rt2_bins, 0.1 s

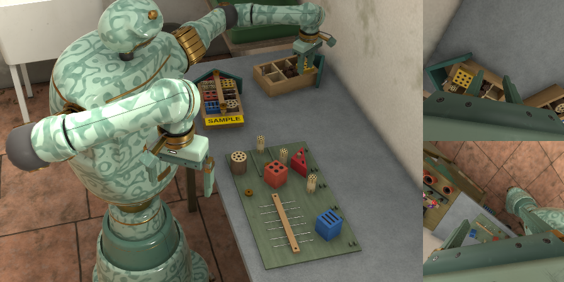R 440 -261 456, -1 0 -100, -96 -26 1, 110. L 253 675 133, 0 1 -100, -18 -98 -1, 42. Base. Camera 953 -845 1262, -44 60 -67, 81 58 -2

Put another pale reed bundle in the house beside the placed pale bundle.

0 128 128 128 128 128 128 0 137 112 128 128 128 131 158 128 128 128
